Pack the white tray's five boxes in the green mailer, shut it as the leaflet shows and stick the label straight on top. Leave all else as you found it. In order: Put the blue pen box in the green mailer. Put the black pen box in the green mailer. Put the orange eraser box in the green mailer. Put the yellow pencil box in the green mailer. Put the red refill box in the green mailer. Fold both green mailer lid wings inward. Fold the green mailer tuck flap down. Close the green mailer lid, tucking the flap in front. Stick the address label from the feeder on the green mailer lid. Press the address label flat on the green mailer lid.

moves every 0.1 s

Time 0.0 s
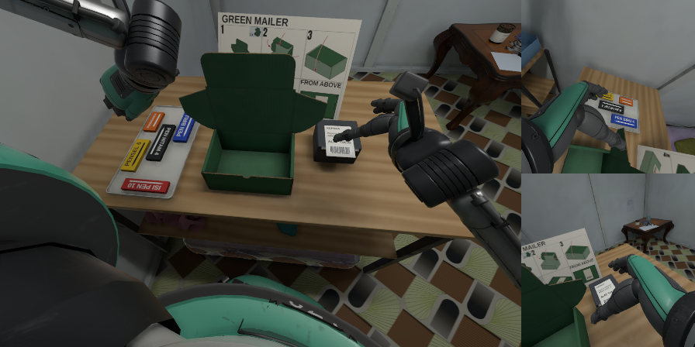C556 R546578332457565563577489563096t515488623i521606624m504606625r487607622l472604602e596585225 L442562347495562578593475526096t515512623i521394624m504394625r487393622l472396602e402488292 E522551

hold
R501500500
R506502499498500499500
R514505496496499498500e503500492
R523508494494498498500e503501485
R530510490492497497500e505499481
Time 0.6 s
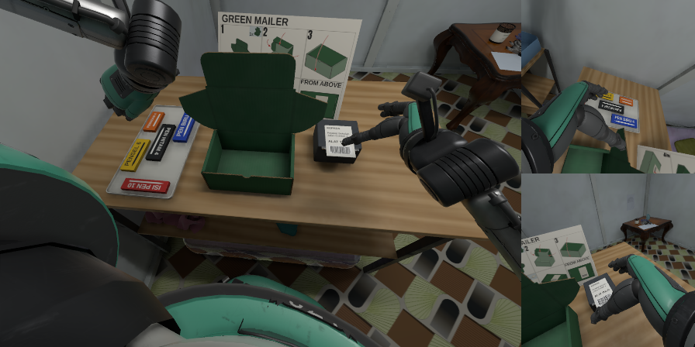C557 R551580330458569559576491565096t515488623i521606624m504606625r487607622l472604602e597585222 L442562347495562578593475526096t515512623i521394624m504394625r487393622l472396602e402488292 E522551

R536510486491496496500e507497477
R540510482490495496500e508495473
R543507478490493495500e509493471
R543502475491491494500e509491470
R540498472493489494500e509489470
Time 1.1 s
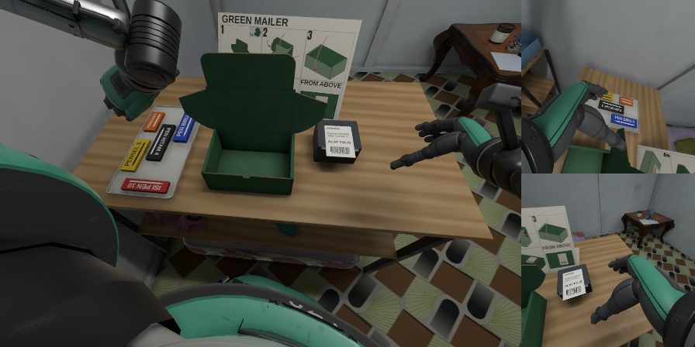C556 R573585320459581541567497574096t515488623i521606624m504606625r487607622l472604602e602582207 L442562347495562578593475526096t515512623i521394624m504394625r487393622l472396602e402488292 E522551

R537493471495488494500e509486470
R532489472496488493500e509485473
R527485474498488493500e508484477
R521483477499488493500
R515483481500489494500
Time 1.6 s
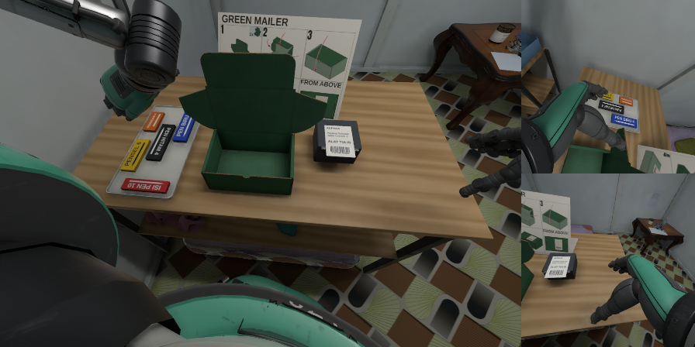C556 R589579305462588527549495587096t515488623i521606624m504606625r487607622l472604602e606574193 L442562347495562578593475526096t515512623i521394624m504394625r487393622l472396602e402488292 E522551

R511485485501490495500e505487487
R507489489501493496500e504489490
R504493494500496498500
R502497497
hold
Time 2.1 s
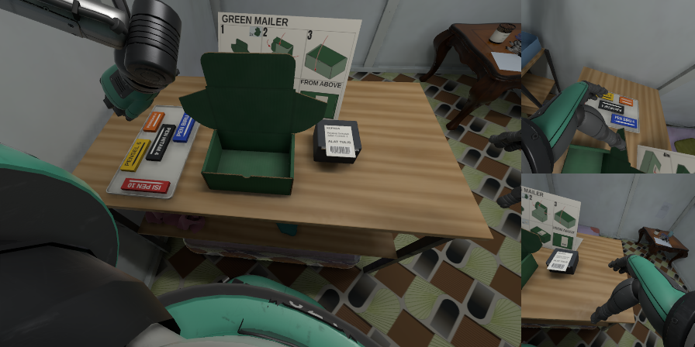C556 R593574299464590524538491592096t515488623i521606624m504606625r487607622l472604602e607570188 L442562347495562578593475526096t515512623i521394624m504394625r487393622l472396602e402488292 E522551

hold
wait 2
Ri498500500m500487500r500495501
Ri496500500m500461491r500472499l501485506
Ri495500500m501443468r501440477l505454502
Rm502453453r502441452l507437478
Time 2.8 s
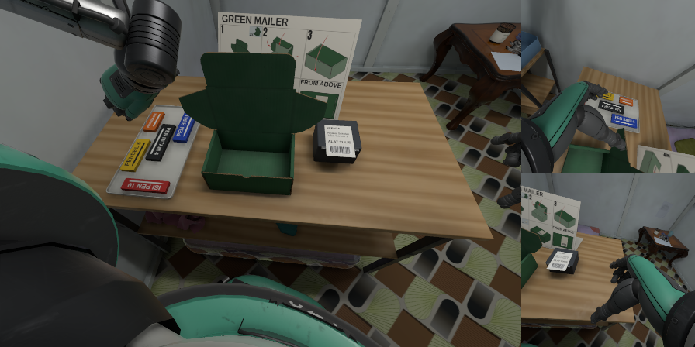C556 R593575299464590524539492592083t515488623i517606624m504567615r485575619l473586609e607570188 L442562347495562578593475526096t515512623i521394624m504394625r487393622l472396602e402488292 E522551

Ri498500500m502476459r505465447l506452454
Rr502492467l504480458
Rl501499479
Rr500500497l500501493
Rl500501497 B500501503
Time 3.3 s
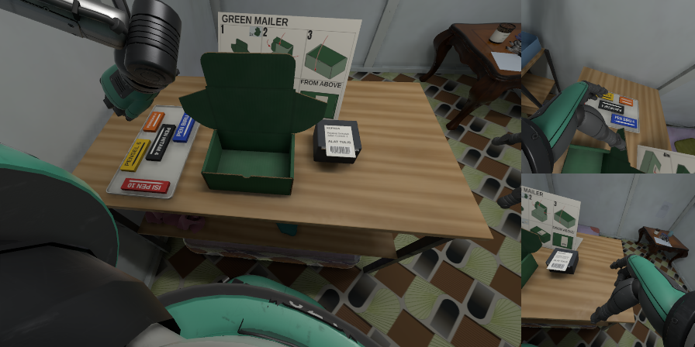C556 R593575299464590524539492592071t515488623i516606624m506543574r490540567l478539561e607570188 L442562347495562578593475526096t515512623i521394624m504394625r487393622l472396602e402488292 E522551

Rr500500499l501500498 B501504515
Rl501500499 B502508532
B503512547
B503515557
R498499501 B503516561
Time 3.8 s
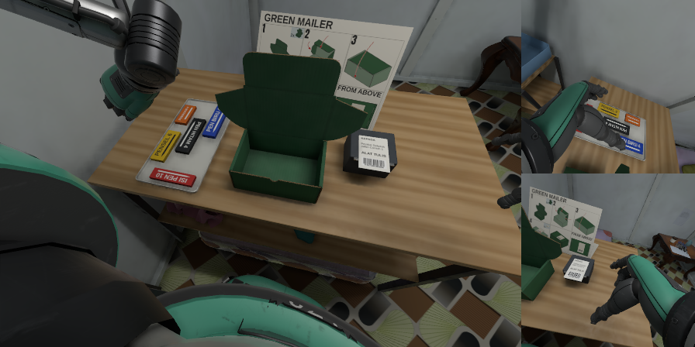C556 R593575299464590524539492592071t515488623i516606624m506543574r490540566l479539560e607570188 L442562347495562578593475526096t515512623i521394624m504394625r487393622l472396602e402488292 E522551

B502515556
B502511545
B501507528
hold
hold
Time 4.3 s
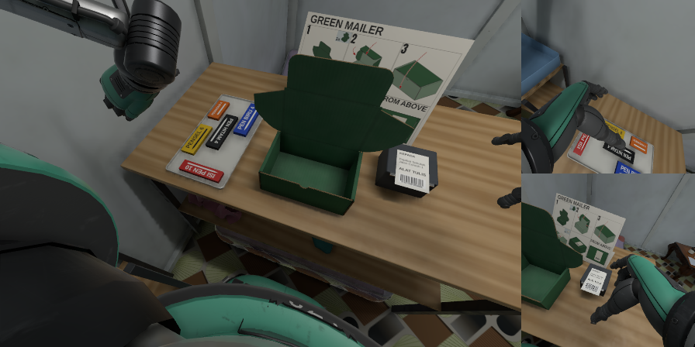C557 R593574299464590523539492592071t515488623i516606624m506543574r490540566l479539560e608570188 L442562347495562578593475526096t515512623i521394624m504394625r487393622l472396602e402488292 E522551

hold
hold
hold
hold
hold
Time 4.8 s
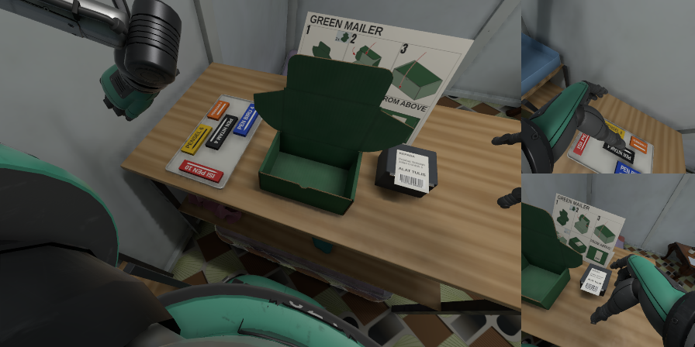C557 R593574299464590523539492592071t515488623i516606624m506543574r490540566l479539560e607570188 L442562347495562578593475526096t515512623i521394624m504394625r487393622l472396602e402488292 E522551

hold
E495496
E477484
E453468
E440458
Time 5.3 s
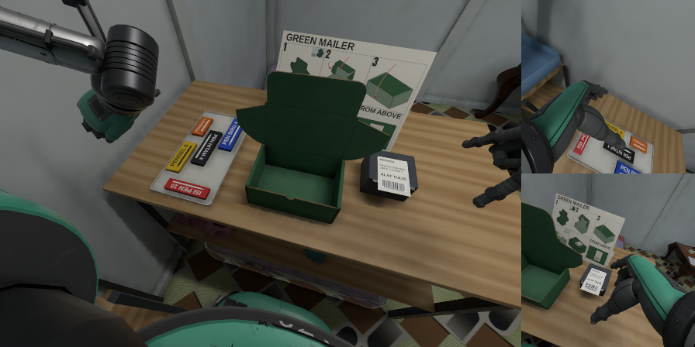C552 R585576308461590519528492596071t515488623i516606624m506543574r490540566l479539560e612571200 L429563339486562577590475536096t515512623i521394624m504394625r487393622l472396602e396489279 E516547

E447463
hold
hold
hold
hold
hold
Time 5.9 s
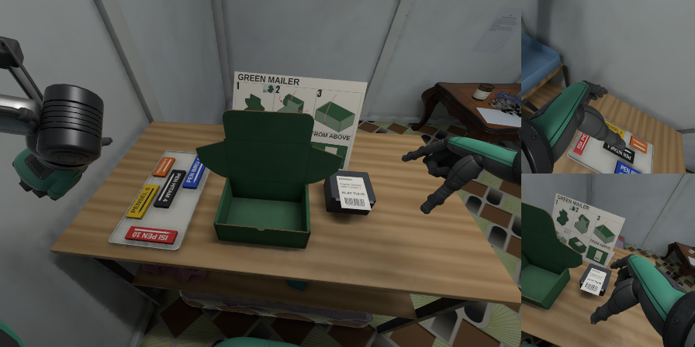C546 R572577319459590513513492599071t515488623i516606624m506543574r490540566l479539560e615573215 L414565326475562574583475549096t515512623i521394624m504394625r487393622l472396602e390491262 E507541

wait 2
L499500500
L496499502501497498500
L491498504504492494500
L484498506506487490500
L478500508508482486500e485515486
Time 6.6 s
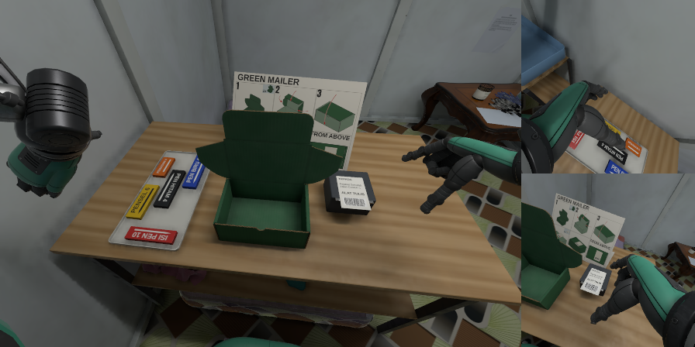C546 R572577319459590513513492599071t515488623i516606624m506543574r490540566l479539560e615573215 L409565328471560574572463558096t515512623i521394624m504394625r487393622l472396602e387493259 E507541

L473502510510477481500e483519484
L470505511511473477500
L470509512512471474500
L472516513512469471500e481541487
L477522516511467469500e483546492
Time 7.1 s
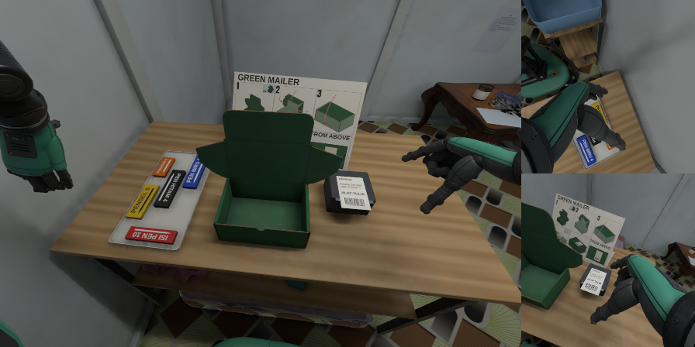C546 R572577319459590513513491599071t515488623i516606624m506543574r490540566l479539560e615573215 L393570334461562568508429570096t515512623i521394624m504394625r487393622l472396602e376509251 E507541

L485528519509467467500e487550498
L495532523507468465500e492551504
L507535528505470465500
L520534533502473467500e504547522
L531531537500476468500e510544529
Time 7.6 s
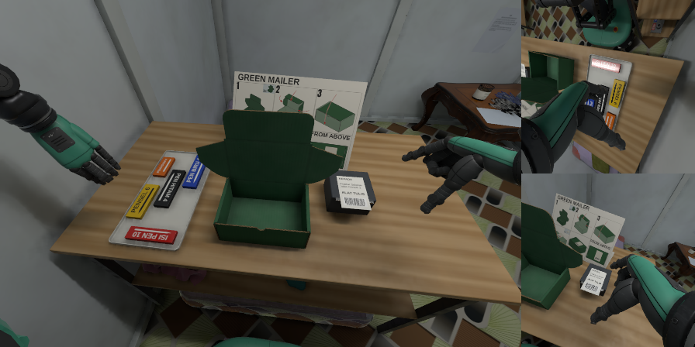C546 R572577319459590513513491599071t515488623i516606624m506543574r490540566l479539560e615573215 L397589348472580553430445546096t515512623i521394624m504394625r487393622l472396602e374537256 E507541

L541524541498480471500e516537534
L547519540496483474500e520529536
L550511539496485477500e522520536
L550506535496488481500e522513534
L547500532496490485500e523508533
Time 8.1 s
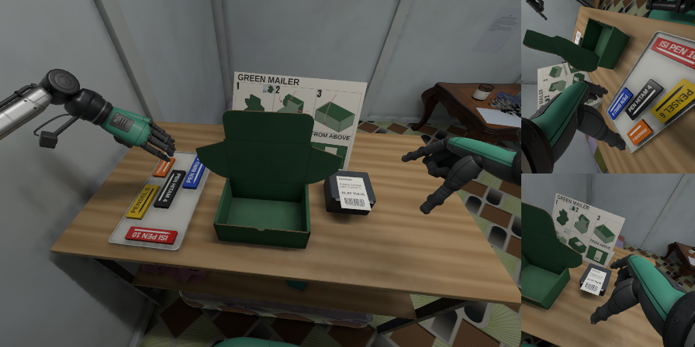C546 R572578319459590513513492599071t515488623i516606624m506543574r490540566l479539560e615573215 L423597368496591541404485524096t515512623i521394624m504394625r487393622l472396602e385551276 E507541

L543496528496492488500e522503529
L536494522497494491500e519500524
L528493517498496494500e515498517
L519494511499497496500e510497512
L511497506500498497500e505498506
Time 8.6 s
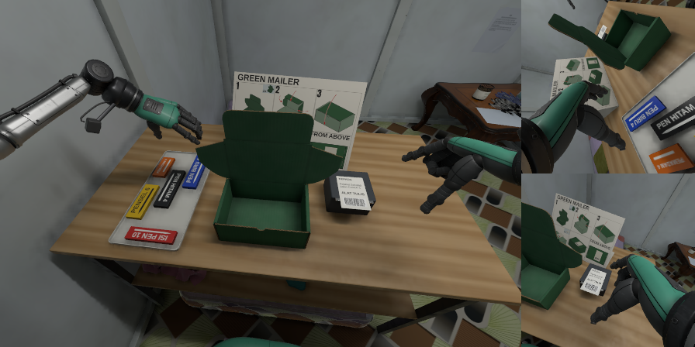C546 R572577319459590513513492599071t515488623i516606624m506543574r490540566l479539560e615573215 L439594378505593535401499515096t515512623i521394624m504394625r487393622l472396602e394551288 E507541

L504499502500499499500
hold
hold
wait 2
L499499500
hold
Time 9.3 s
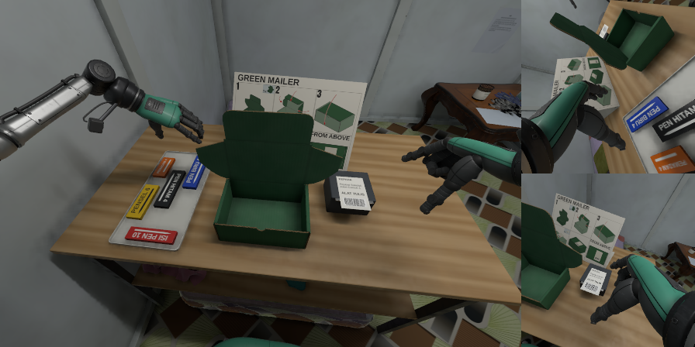C546 R572578319459590513513492599071t515488623i516606624m506543574r490540566l479539560e615573215 L440594378505593535401500515096t515512623i521394624m504394625r487393622l472396602e395551288 E507541

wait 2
Lm500501500
Li498500500m500515500r500508501l500501501
Li496500500m500547485r500538496l502520507
Li495500500m501555465r502563471l505552499
Lm502543453r502554450l507563471
